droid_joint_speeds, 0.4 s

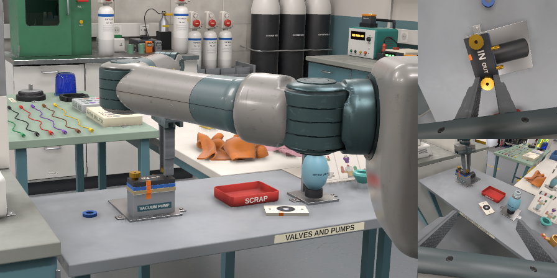R joints 46 28 -19 137 -111 91 16, 536 -60 275, 44 74 -51, 85 -53 -3, 128. L joints 91 55 -90 71 -90 91 125, 678 512 116, 0 0 -100, 94 33 0, 27. Torso joints 654. Base. Camera -1016 413 568, 98 0 -22, 0 -100 2

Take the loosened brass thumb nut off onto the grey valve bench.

[0.00, 0.00, 0.00, -0.01, 0.00, 0.00, 0.00, 0.00, -0.01, -0.01, 0.01, -0.02, 0.00, 0.00, 0.53, 1.00, 0.000, 0.000, 0.000, 0.000]
